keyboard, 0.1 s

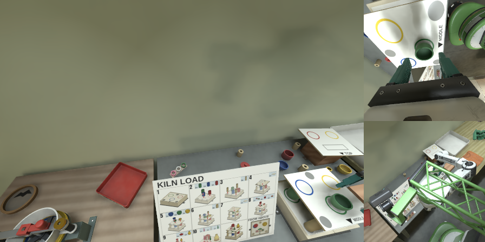R 580 495 169, -34 94 -5, 16 0 -99, 69. Base. Camera 1476, 0 67 75, 100 0 0

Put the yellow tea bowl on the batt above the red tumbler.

B -2 -10 0.0
